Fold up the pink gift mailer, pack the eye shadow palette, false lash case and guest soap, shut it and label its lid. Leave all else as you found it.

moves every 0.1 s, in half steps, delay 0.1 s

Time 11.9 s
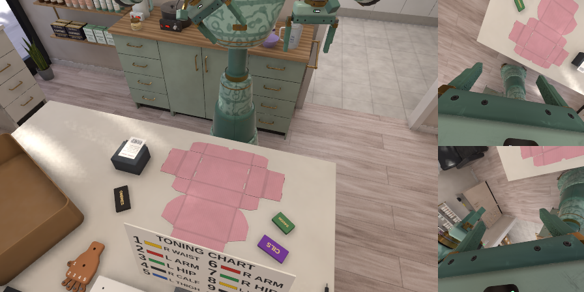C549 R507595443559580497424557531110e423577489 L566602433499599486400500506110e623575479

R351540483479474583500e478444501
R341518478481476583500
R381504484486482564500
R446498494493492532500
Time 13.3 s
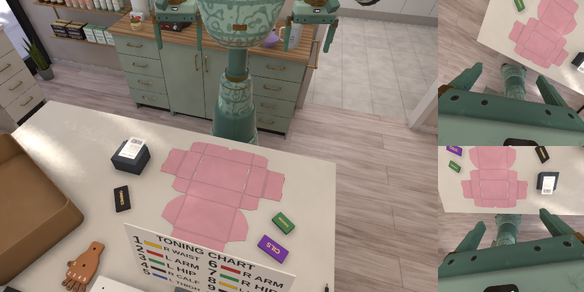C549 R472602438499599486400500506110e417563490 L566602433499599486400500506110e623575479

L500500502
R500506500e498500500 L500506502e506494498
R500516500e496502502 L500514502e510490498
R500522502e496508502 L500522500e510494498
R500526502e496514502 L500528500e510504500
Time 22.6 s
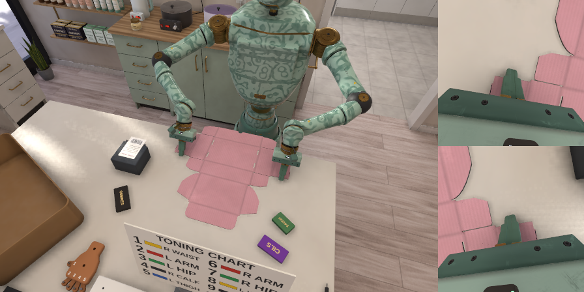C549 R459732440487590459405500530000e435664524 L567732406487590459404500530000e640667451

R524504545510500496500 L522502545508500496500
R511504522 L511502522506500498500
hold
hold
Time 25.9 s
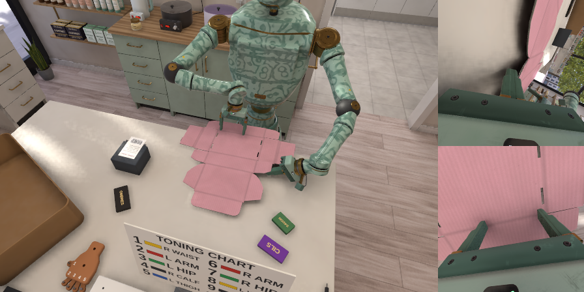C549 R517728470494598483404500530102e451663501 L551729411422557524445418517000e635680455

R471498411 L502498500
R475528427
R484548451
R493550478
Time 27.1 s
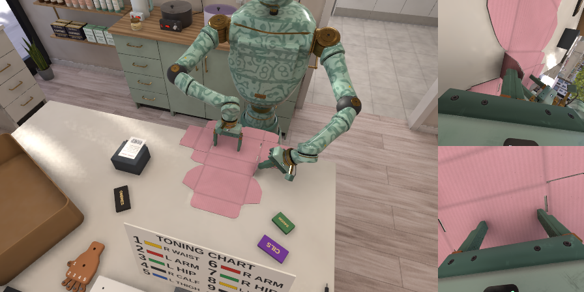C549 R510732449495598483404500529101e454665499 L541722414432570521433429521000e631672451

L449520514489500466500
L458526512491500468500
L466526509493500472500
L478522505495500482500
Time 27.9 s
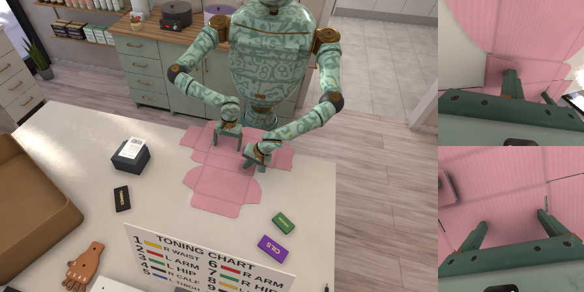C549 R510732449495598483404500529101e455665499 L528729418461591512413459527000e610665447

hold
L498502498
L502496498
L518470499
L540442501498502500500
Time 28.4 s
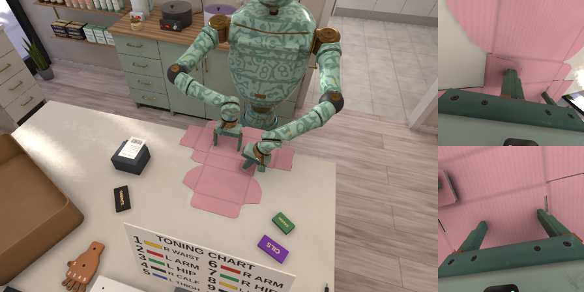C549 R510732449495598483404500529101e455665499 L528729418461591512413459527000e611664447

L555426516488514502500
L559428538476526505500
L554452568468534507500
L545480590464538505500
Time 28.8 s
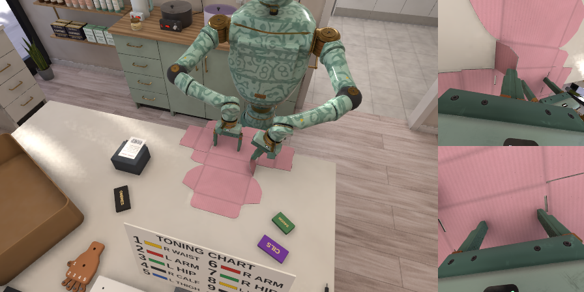C549 R510732449495598483404500529101e455665499 L538715422460592506417461539000e627657445

L540496602464540505500
L536500605464540507500
L532506607462540507500
L524516607462540507500
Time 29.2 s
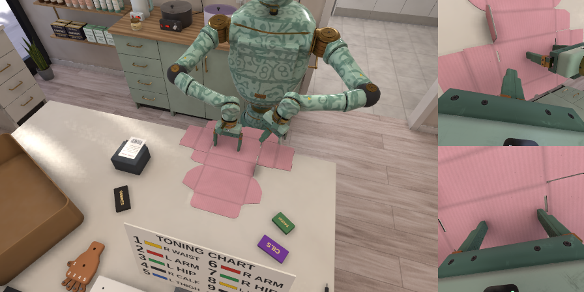C549 R510732449495598483404500529101e455665499 L547712443456589493434473570000e644657449

L512530605462540507500
L502540602462540507500
L496546600464538507500e483568519
L491548596466536507500
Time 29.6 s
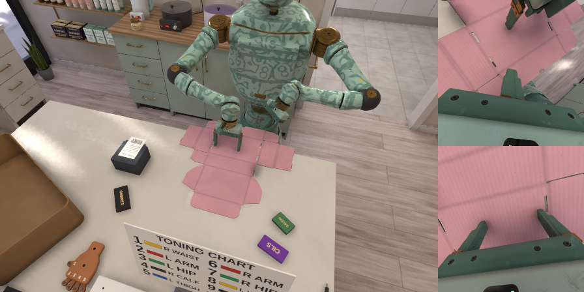C549 R510732449495598483404500529101e455665499 L550718467448583481459495591000e648667454

L485564580474528505500
L480576553484516503500
L477576521
L478558491496504500500e482516505
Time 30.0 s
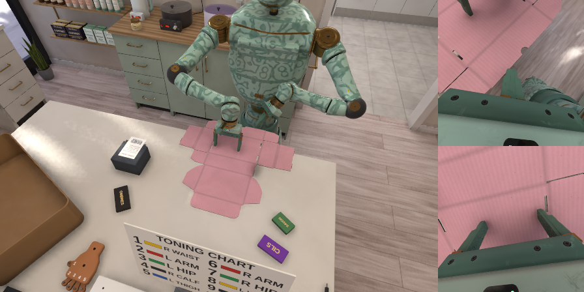C549 R510732449495598483404500529101e454665499 L547731484440577477479513597000e642683460

L483516475486514495500
L489472472474522493500
L493444472478516493500
L492434458488504496500
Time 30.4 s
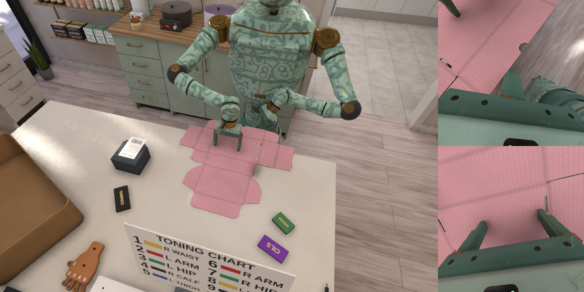C549 R510732449495598483404500529101e455665499 L544735482440576475489523597000e639683458

L494436438498502494500
L497446424504504488500e507410460
L487462417513508484500e497404462
L473478423517510485500e483418469
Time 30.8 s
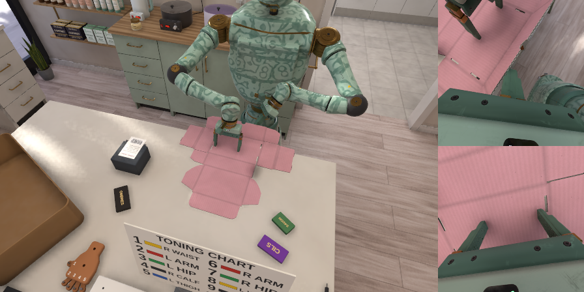C549 R510732449494598482405500531101e455665499 L544722472443579476495526596000e638670451

L467496429519510485500
L464510435517508485500
L470522445514506489500
L478528455510504492500
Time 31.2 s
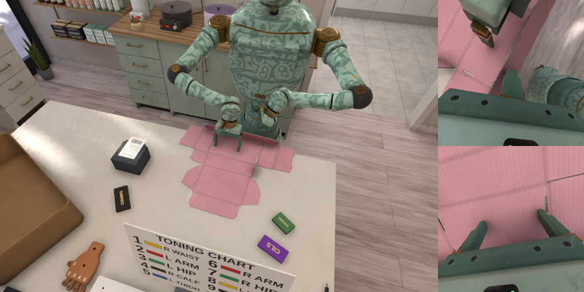C549 R510732449494598482405500531101e455665499 L538722458452587491506513599000e633656446

L487522472
L495510482500502498500
L520494505497510484500
L549478528491520470528
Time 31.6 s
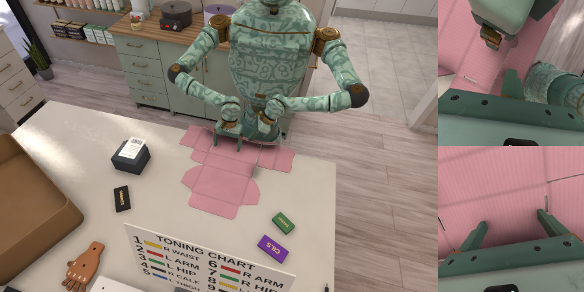C549 R510732448494598482405500531101e455666499 L536724454456590498510507599000e630655445

L574478561489524464500
L589486583493522466540
L611500580505516474540
L622508562515508485530
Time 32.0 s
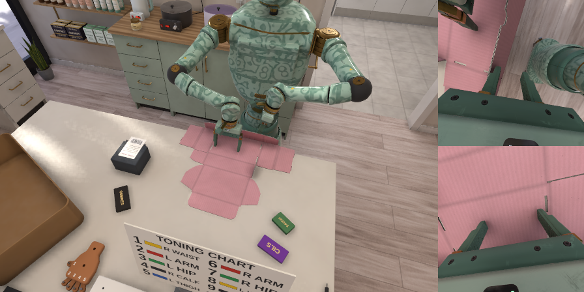C549 R510732448494598482405500531101e455665499 L550720466477597497527509596042e628645444

L583506537512502492500
L531502515
hold
hold
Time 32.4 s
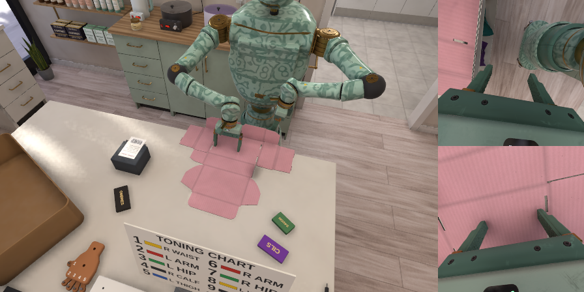C549 R510732448494598482405500531101e455665499 L567721476483598505531501595072e640645446

hold
hold
L500500496
hold
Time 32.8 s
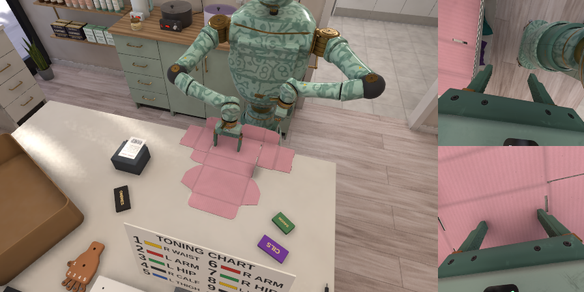C549 R510732449494598482405500531101e455665499 L567721476484599505531500595072e640645446

L500502496
hold
L498500498
hold
L503500476500502500500
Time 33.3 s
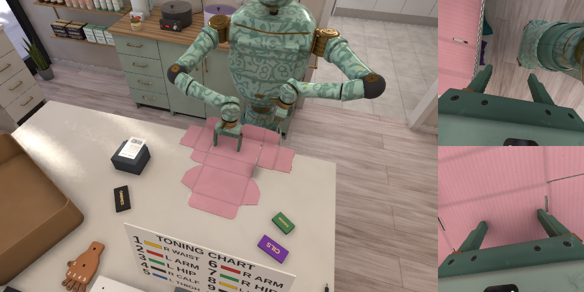C549 R510732449494598482405500531101e455665499 L568721475484599505531500595072e640645446

L510502440500504500500
L501500424
L478496433500502500500
L454494454
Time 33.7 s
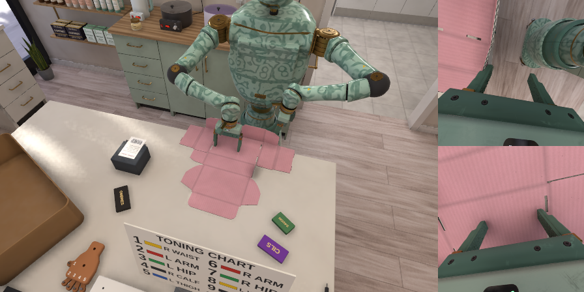C549 R510732449494598482405500531101e455665499 L569721465484598505533500595072e644644448

L439496474500500500500
L436498492
L438502504
L436508510498500504468
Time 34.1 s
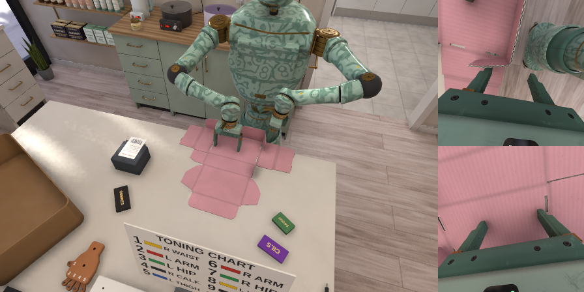C549 R510732449494598482405500531101e455665499 L558721459484599506533500594072e634643445

L431518514496500506500
L444520508496498506460
L470512497498498504470
L490504492
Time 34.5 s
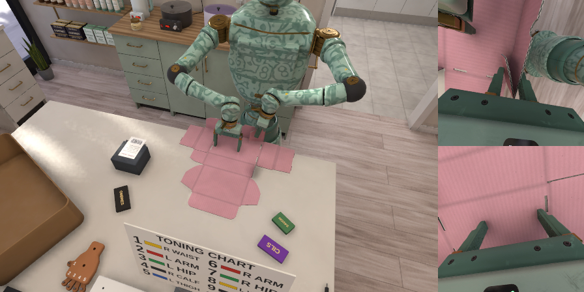C549 R510732449494598482405500531101e455665499 L545724461482598504533503595027e622646443

hold
L498500498500500500540
L498498500500500500540
L502490502500500500540
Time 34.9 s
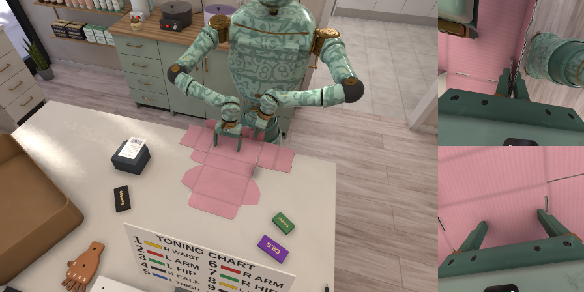C549 R510732449494598482405500531101e455665499 L543724460481598503532503595018e621647443

L506480502500500500540
L508460496500500500540
L509432486500500500523
L503430462500502496500
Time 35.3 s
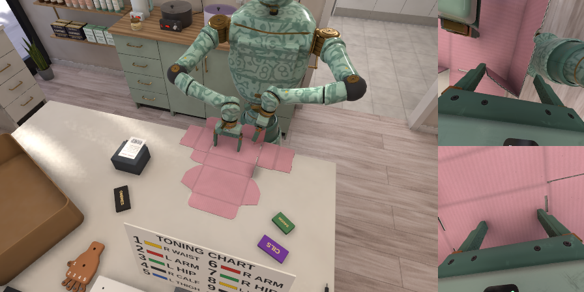C549 R510732449494598482405500531101e455665499 L544719461480598503532504595097e622643443

L497454428500504490500
L489478404503504486500
L488496395503502484500
L486504393501502484500
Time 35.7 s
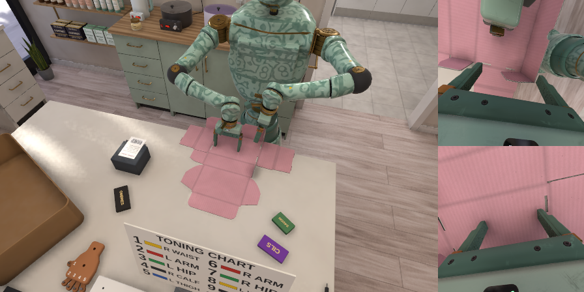C549 R510732449494598482405500531101e455665499 L545708447486599504534501594110e622636443

L486506391501504484500
L488506399499502486500
L489506414498502488500
L492504436498502492500
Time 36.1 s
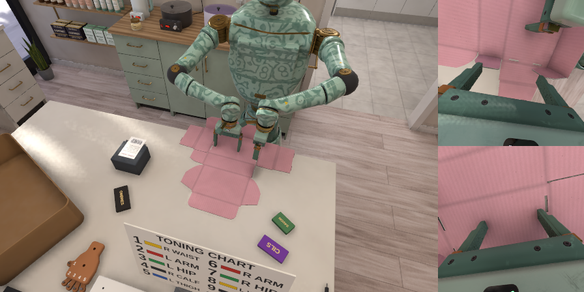C549 R510732449494598482405500531101e455665499 L542709425498600506536496593110e611638443

L495502470498500496500
L498502490
hold
hold
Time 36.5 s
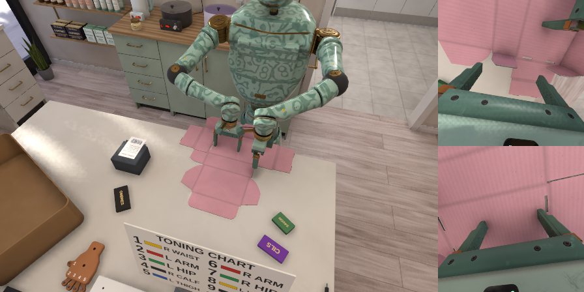C549 R510732449494598482405500531101e455665499 L541709417502600505536494593110e605640444

hold
L498502500
hold
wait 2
L498528500
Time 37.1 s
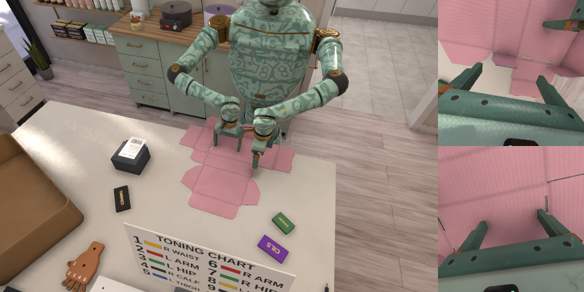C549 R510732449494598482405500531101e455665499 L541709417502600505536495593110e605640444

L498554500
L498564500e490530502
L500554502
L505518518504500498500
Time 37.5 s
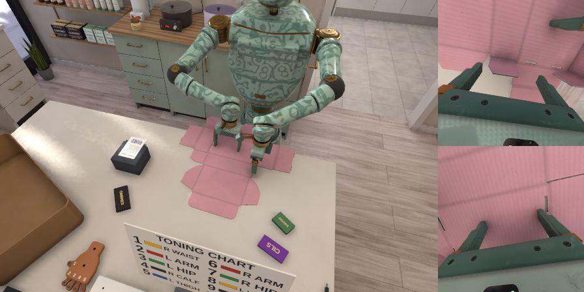C549 R510732449494598482405500531101e455665499 L541720417502600505536495593110e603645445

L513484536510500496500
L515464541514500495500
L515466541516502493500
L514480543508502496500
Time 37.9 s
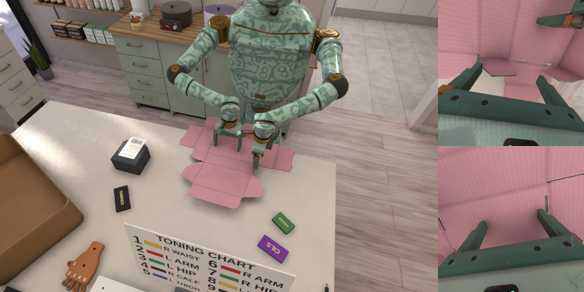C549 R510732449495598482404500529101e454665499 L544716424504599511536488593110e606643444

L514492545498500502500
L516498545494500502500
L515502541498500500500
L509506526
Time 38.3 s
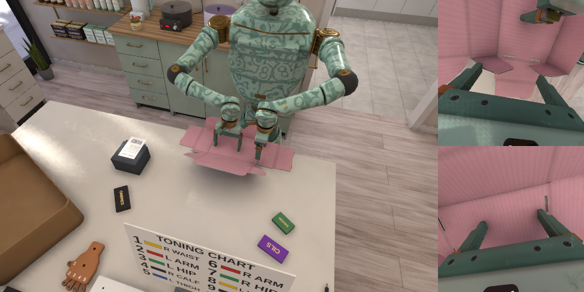C549 R510732449495598483404500529101e454666499 L546713432503600507536493593110e612639443

hold
hold
hold
L507508522504500498500
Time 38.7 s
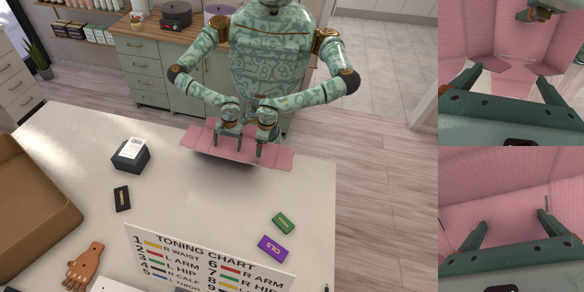C549 R510732449495598482404500529101e455666499 L547712434503600507536493593110e614638443

L513508536500498500480
L511514530494500502500
L505518516490504504460
L502520506494504502475
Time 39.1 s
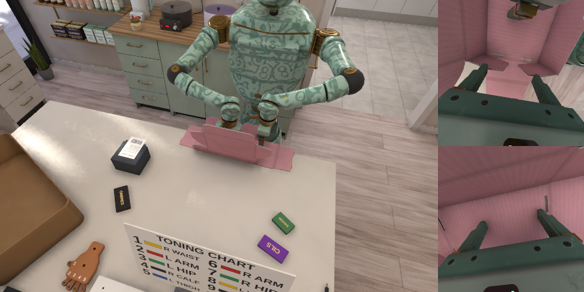C549 R510732449495598482404500529101e455666499 L549714439501600502536498593076e617637443

L500522502500502500478
L500526502
L500524500500500500492
L500524500
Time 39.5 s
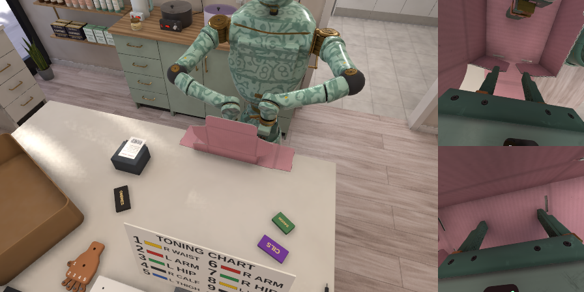C549 R510732449495598482404500529101e455666499 L549716440500600499537501593037e618638443

L500522500502500498485
L500526502
L498520500
L498520500
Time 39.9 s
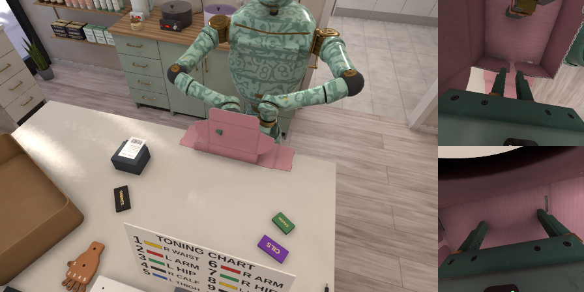C549 R510732449495598482404500529101e455666499 L549717440500600499537501593020e618639443

L498520500502500498509
L500518500
L500518500
hold
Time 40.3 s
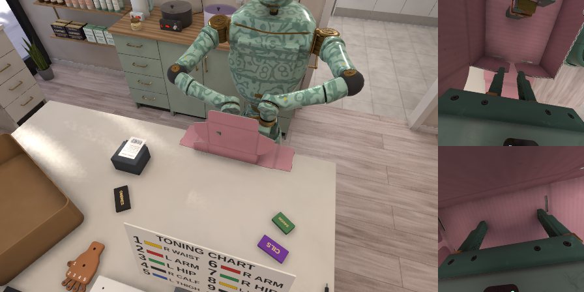C549 R510732449495598482404500529101e455666499 L549717440500600499537501593026e617639443

hold
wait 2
R492492510504502496497
R487458518506502492465
R483418517504500490500
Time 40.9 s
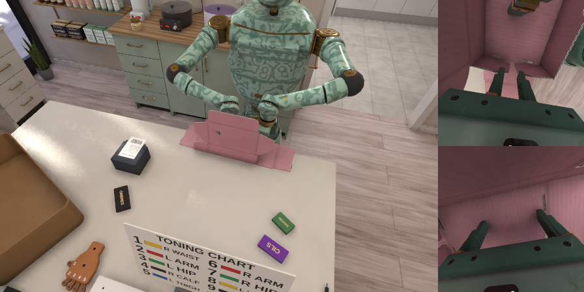C549 R509730450496599484405501530084e454665500 L549717440500600499537501593026e617639443

R481404525504500490466
R468418541504500490500
R452444560504500490470
R441466578506500488500
